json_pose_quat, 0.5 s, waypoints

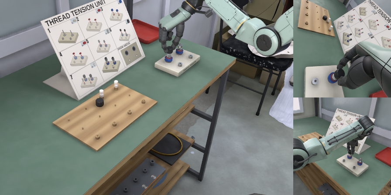R 673 2 92, 0 0 -100, 57 82 0, 7, tips 10 38 149, 30 75 151, 8 54 84, -13 51 75. Camera 4 1029 721, 48 -64 -59, -77 -63 6
{"arm": {"position": [0.673, 0.002, 0.092], "rotation": [0.001, 0.298, 0.955, 0.001], "gripper": 0.007, "thumb": [0.010, 0.038, 0.149], "index": [0.030, 0.075, 0.151], "middle": [0.008, 0.054, 0.084], "ring": [-0.013, 0.051, 0.075]}}

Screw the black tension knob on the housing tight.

{"arm": {"position": [0.673, 0.002, 0.093], "gripper": 0.012, "thumb": [0.020, 0.032, 0.149], "index": [0.021, 0.080, 0.150]}}
